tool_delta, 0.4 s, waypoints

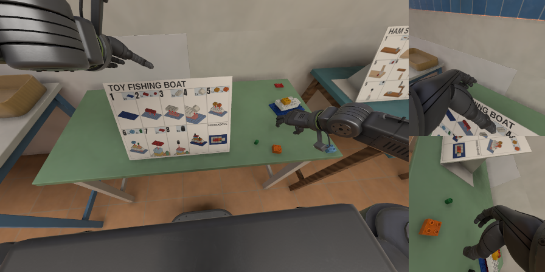R 329 436 331, 24 93 28, -76 1 65, 52, tips 13 7 104, 20 71 105, 5 71 105, -8 33 56, -18 32 50. L -166 171 341, 46 67 58, 79 -1 -61, 81, tips 13 10 103, 18 -89 104, 3 -89 105, -11 -90 102, -24 -88 86. Base. Camera 535, 0 83 56, 100 0 0

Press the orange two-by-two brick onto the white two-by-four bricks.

R554484514476501443501t500500500i500501500m500501500r500500500l500500500 L500500500500500500500 B500500500
